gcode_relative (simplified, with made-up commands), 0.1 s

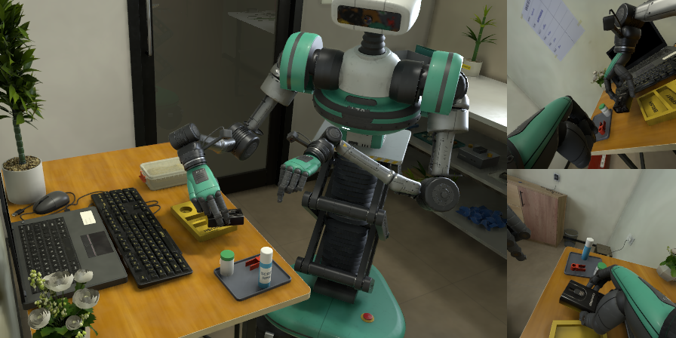R 523 -238 79, -15 30 -94, 80 59 6, 40, tips 15 19 124, 24 74 125, 6 74 125, -10 43 55, -22 42 51. L 431 -112 116, 51 -14 -85, -82 23 -53, 0, tips 21 -44 80, 17 -47 124, 6 -44 74, -10 -41 66, -22 -38 60. Base. Camera 1493 221 760, -83 -32 -45, -39 92 5

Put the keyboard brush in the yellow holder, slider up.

T1 G91 G1 X-3.9 Y-7.7 Z-1.6 A-0.1 B-0.3 C4.0 S25.6
